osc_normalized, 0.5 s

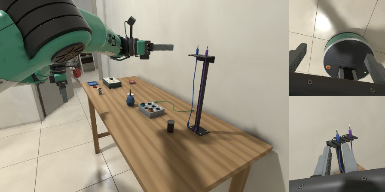R 817 -154 378, 83 -56 0, -56 -83 2, 22. L 454 211 130, 0 0 -100, 0 -100 0, 110. Camera 399 -635 427, 50 78 -37, 84 -53 1

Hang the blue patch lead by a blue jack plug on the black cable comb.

done
